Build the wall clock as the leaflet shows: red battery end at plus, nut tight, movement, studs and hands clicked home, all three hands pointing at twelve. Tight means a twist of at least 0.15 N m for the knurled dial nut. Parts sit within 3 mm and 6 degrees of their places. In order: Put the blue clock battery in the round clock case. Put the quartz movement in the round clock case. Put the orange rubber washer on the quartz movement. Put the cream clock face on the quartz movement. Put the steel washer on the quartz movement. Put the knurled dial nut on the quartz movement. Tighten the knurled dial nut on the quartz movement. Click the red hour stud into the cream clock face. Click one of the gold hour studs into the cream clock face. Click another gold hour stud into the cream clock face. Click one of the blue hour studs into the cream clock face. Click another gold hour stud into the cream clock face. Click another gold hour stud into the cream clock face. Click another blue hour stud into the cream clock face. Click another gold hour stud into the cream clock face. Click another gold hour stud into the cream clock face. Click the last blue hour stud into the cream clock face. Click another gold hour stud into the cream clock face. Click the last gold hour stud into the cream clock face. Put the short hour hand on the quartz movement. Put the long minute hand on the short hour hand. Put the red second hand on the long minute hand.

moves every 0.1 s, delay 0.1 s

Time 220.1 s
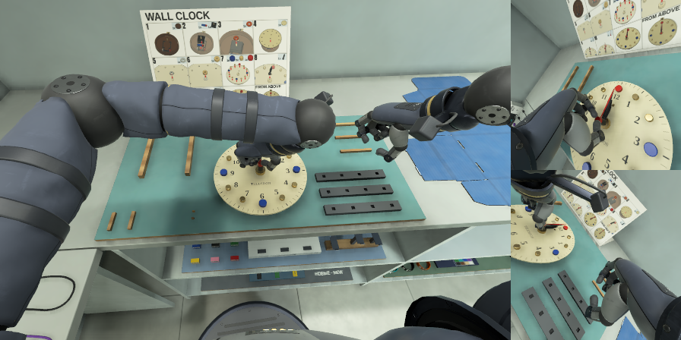C553 R563595332500600500451500587013t517527606i517567608m507543574r490541566l478539560e636551259 L502610333501600500582500443001t519465606i519444608m507455563r490457556l478458551e444552309

hold
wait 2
L500504500499498501500
L500504500499496501500
L500506500
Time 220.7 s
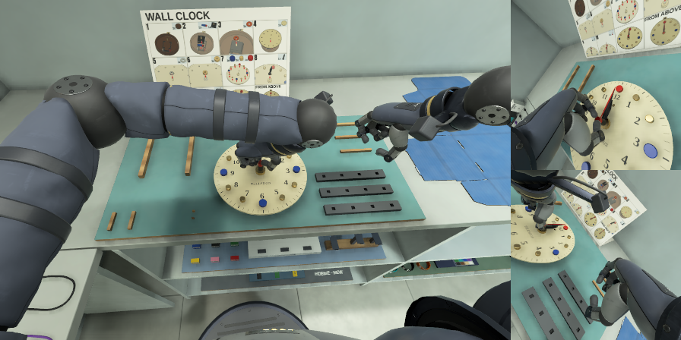C553 R563595332500600500451500587013t517527606i517567608m507543574r490541566l478539560e636551259 L502610333500600500583500445001t519465606i519444608m507455563r490457556l478458551e445552310

L499507500
hold
L500506500499499500500
hold
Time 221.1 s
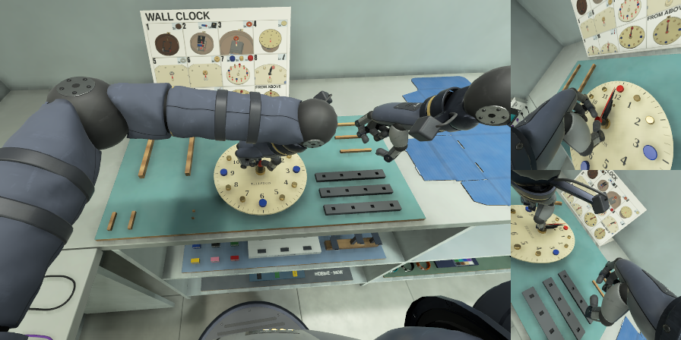C553 R563595332500600500451500587013t517527606i517567608m507543574r490541566l478539560e636551259 L502611333500600500584500446001t519466606i519444608m507455563r490457556l478458551e445553310

Lt500483491i504519486
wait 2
L499502500t500491496i502511494
L499499500t501500500i500501500
L500498500t500502500i500498500
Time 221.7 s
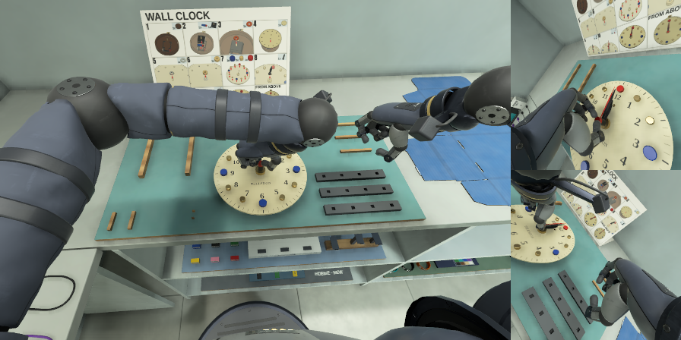C553 R563595332500600500451500587013t517527606i517567608m507543574r490541566l478539560e636551259 L502610333500600500585500447001t518466606i519444608m507455563r490457556l478458551e445553310

L499496499500501500500t500503501i500497500
L494485499500505500500t500504501i500495500
L487476498500510500500t500507500i499491500m500501503r500501502l500501501
L474479496500518500500t499504499m500501506r500503503l500501503e462465496
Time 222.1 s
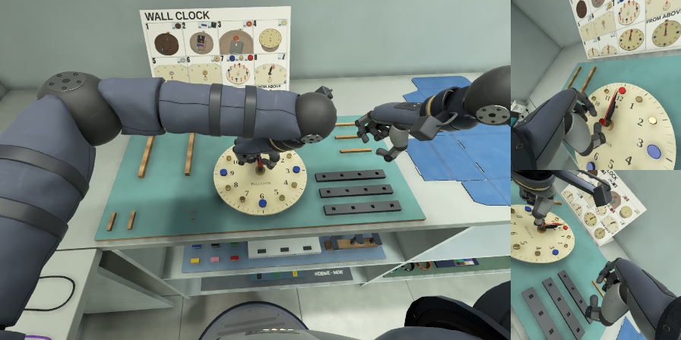C554 R563595332500600500451500587013t517527606i517567608m507543574r490541566l478539560e636551259 L500606332500600500582500442007t518470607i519440608m507455563r490457556l478458551e443551309

L463486495500525500500r500502506l500501503e449454490
L457491494500528500500t499500500m499500506r500501504l501501506e441466485
L457494493500529500500m499500505r500500503e436483480
L458495493500529500500m500500504r500500502l501501504e434491474
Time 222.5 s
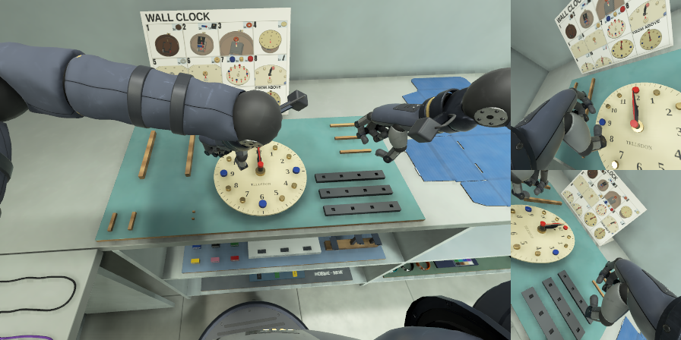C554 R563596332500600500451500587013t517527606i517567608m507543574r490541566l478539560e636551259 L485601330500600500555500417013t517473606i518433608m506456571r490460562l479460556e424538306

L458495494499529500500r500500502l500500502e433501467
L458494494499529500500m500500501r500500502l500500501
L457495493500529500500r500500502l500500501
L457494493500529500500r500500502
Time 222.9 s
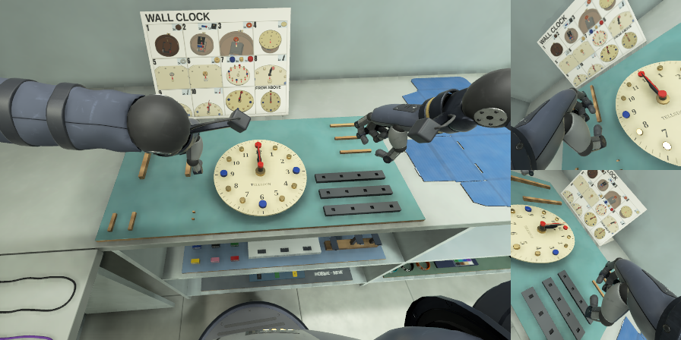C554 R563596332500600500451500587013t517527606i517567608m507543574r490541566l478539560e636551259 L467599327500600500514500401013t517473606i518433608m506456574r490460564l479460559e395537291

L457494494500529500500
L459495494500527500500
L464496495500524500500
L478497498500515500500
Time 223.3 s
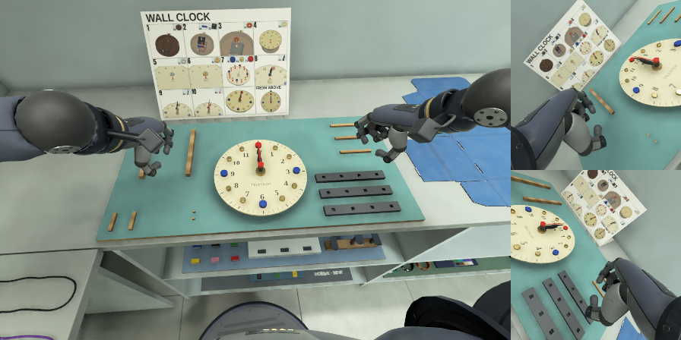C554 R563596332500600500451500587013t517527606i517567608m507543574r490541566l478539560e636551259 L449597324500600500473500404013t517473606i518433608m506456574r490460566l479461560e372540266

L492499499500506500500
L499500500500502500500
hold
hold
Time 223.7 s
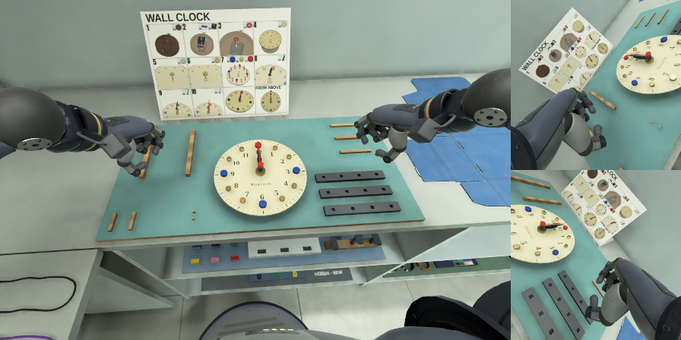C554 R563596332500600500451500587013t517527606i517567608m507543574r490541566l478539560e636551259 L445596324500600500464500407013t517473606i518433608m506456574r490460566l479461560e368542257

L500500500
hold
hold
hold
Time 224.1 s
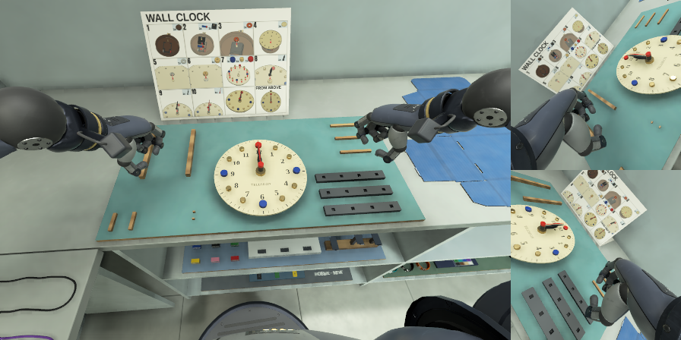C554 R563596332500600500451500587013t517527606i517567608m507543574r490541566l478539560e636551259 L445596324500600500464500407013t517473606i518433608m506456574r490460566l479461560e368542258

hold
hold
hold
hold
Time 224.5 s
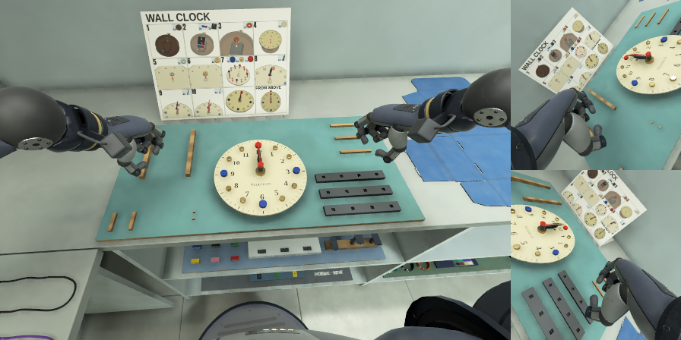C554 R563596332500600500451500587013t517527606i517567608m507543574r490541566l478539560e636551259 L445596324500600500464500407013t517473606i518433608m506456574r490460566l479461560e368542258

hold
hold
hold
hold
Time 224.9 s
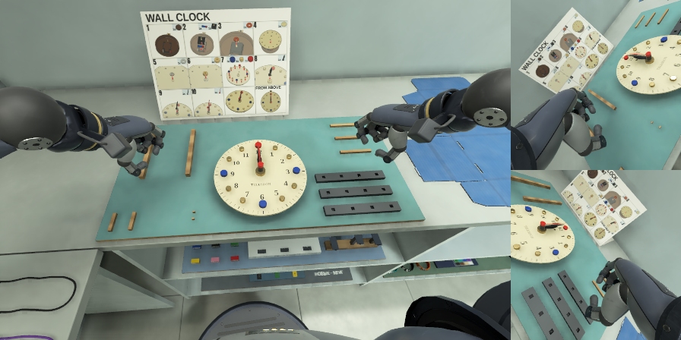C554 R563596332500600500451500587013t517527606i517567608m507543574r490541566l478539560e636551259 L445596324500600500464500407013t517473606i518433608m506456574r490460566l479461560e368542258

done
